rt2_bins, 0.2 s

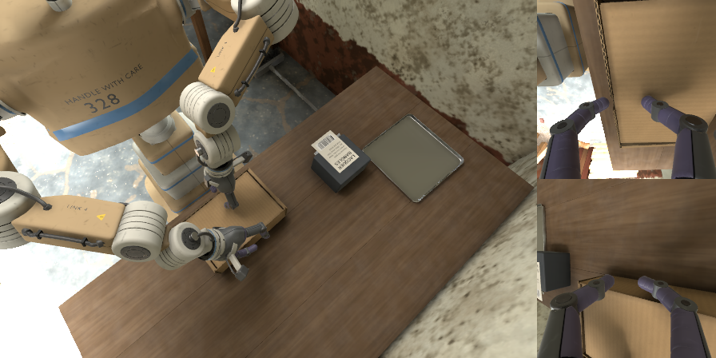R 556 25 912, 22 51 -83, 3 -86 -51, 29, tips 0 -23 146, 0 22 146. L 403 21 913, 2 -21 -98, 100 3 1, 40, tips 0 27 145, 0 -30 147. Base. Camera 661 -1 1585, -30 21 -93, 63 77 -3

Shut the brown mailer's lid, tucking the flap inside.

0 128 128 128 128 128 128 196 128 128 128 128 128 128 128 128 136 128 128 128 152 128 129 128 128 129 128 128 128 128
